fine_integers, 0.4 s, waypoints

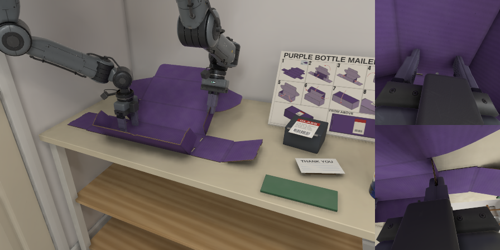R 419 -175 88, -35 1 -94, 6 -100 -4, 4. L 288 125 15, 0 0 -100, -100 -4 0, 68. Base. Camera -510 -564 567, 78 41 -47, 45 -89 -3
41922,-17518,8828,-30655,-960,5548,373,28757,12500,1488,-22590,21811,16,6817,0,0,0

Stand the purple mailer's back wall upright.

41175,-17734,8962,-30817,-989,4572,0,28393,12306,891,-22593,21872,27,6819,7,-4,1
